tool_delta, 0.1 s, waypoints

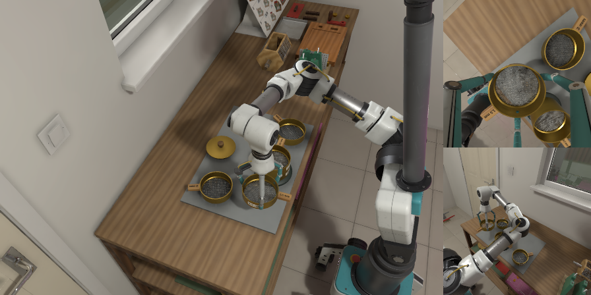R 69 1029 659, 0 100 0, 1 0 100, 114, tips 0 -63 199, 53 32 199, -55 33 199. Camera 1156, -4 77 64, 100 6 0

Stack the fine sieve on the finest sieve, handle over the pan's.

R475573476500499421485t500536497i453472491m548469491
